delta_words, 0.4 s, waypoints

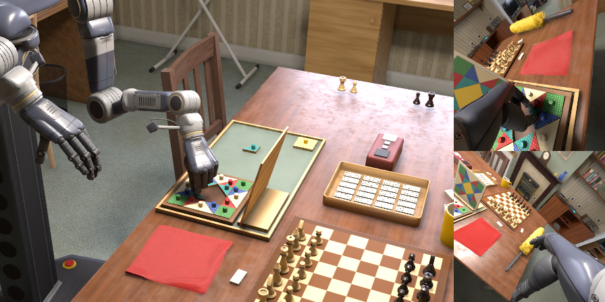R -294 662 1069, 0 100 0, 97 0 -25, 96, tips 15 -12 123, 21 106 124, 4 106 125, -13 107 122, -28 104 102. L -63 980 1457, 0 100 0, -43 0 90, 1, tips 16 -35 125, 16 -57 126, 6 -44 65, -10 -42 58, -21 -40 53. Base. Camera 1024, 1 51 86, 100 -2 0

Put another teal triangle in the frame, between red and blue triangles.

R right 0 L left 1 down 2 tipaway 0 close 1t501491497i502510497m500500500r500500500l500500500 B500500500
